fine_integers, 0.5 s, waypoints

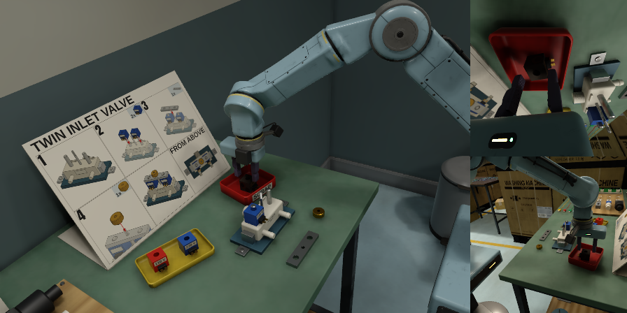R 613 171 50, 0 1 -100, -100 -2 0, 40. Base. Camera 160 803 603, 53 -66 -53, -82 -57 -11
61275,17107,4988,-22375,22001,75,4037,0,0,0

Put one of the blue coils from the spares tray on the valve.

60979,35400,6295,-18947,25010,62,4037,0,-1,1
